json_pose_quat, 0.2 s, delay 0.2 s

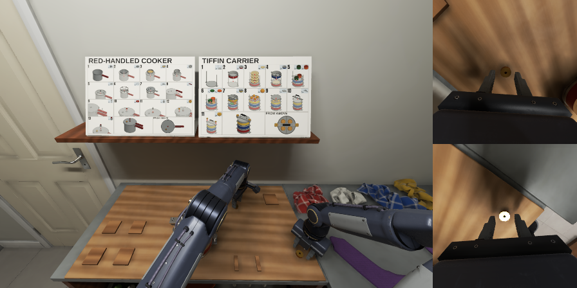R 372 -339 51, 0 1 -100, -79 -61 0, 42. L 596 -107 51, 0 1 -100, -79 61 1, 42. Base. Head 0 31. Camera 63 -2 722, 86 0 -51, 0 -100 0
{"right": {"position": [0.372, -0.339, 0.051], "rotation": [0.005, -0.896, 0.443, 0.004], "gripper": 0.042}, "left": {"position": [0.596, -0.107, 0.051], "rotation": [0.001, 0.443, -0.896, -0.004], "gripper": 0.042}, "base": [0.000, 0.000, 0.000], "head": [0.001, 0.537]}

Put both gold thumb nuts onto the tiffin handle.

{"right": {"position": [0.373, -0.340, 0.051], "rotation": [0.001, -0.897, 0.442, 0.001]}, "left": {"position": [0.596, -0.106, 0.052], "rotation": [0.001, 0.443, -0.897, -0.004]}, "head": [-0.002, 0.540]}
